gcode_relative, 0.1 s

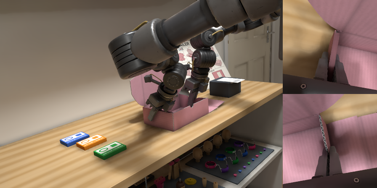R 584 -107 35, 35 0 -94, 0 -100 0, 2. L 599 116 38, 59 1 -81, 1 -100 -1, 10. Base. Camera -101 793 384, 72 -65 -25, -68 -72 -9

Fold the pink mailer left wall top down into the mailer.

T1 G91 G1 X0.0 Y0.0 Z0.0 A0.0 B0.0 C0.0 S1.2
T2 G91 G1 X-0.9 Y0.3 Z-3.1 A-0.3 B-0.2 C0.1 S9.2
